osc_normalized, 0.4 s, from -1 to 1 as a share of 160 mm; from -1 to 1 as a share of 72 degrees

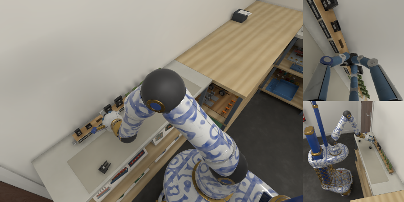R 606 106 111, 87 -9 -48, 28 -71 64, 18, tips 0 -20 148, 2 1 143, -23 16 149. Base. Camera 101 283 793, 45 -45 -77, -73 -69 -2

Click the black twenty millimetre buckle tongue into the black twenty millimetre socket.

[0.236, 0.434, 0.024, 0.142, -0.189, -0.018, 0.80, 0.000, 0.000, 0.000, 0.000, 0.000, 0.000, 0.000, 0.000, 0.000, 0.000, 0.000, 0.000]
